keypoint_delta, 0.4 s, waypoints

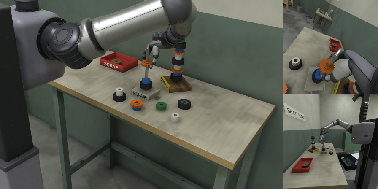R 46 459 1085, -31 94 -13, -39 0 92, 40, tips 13 12 105, 21 67 105, 5 63 105, -8 36 47. Base. Camera 1396, 2 48 87, 100 -4 0

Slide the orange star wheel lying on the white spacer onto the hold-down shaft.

R500561500494500514506500487t500512498i498492500m500498499r500500500 B500500500
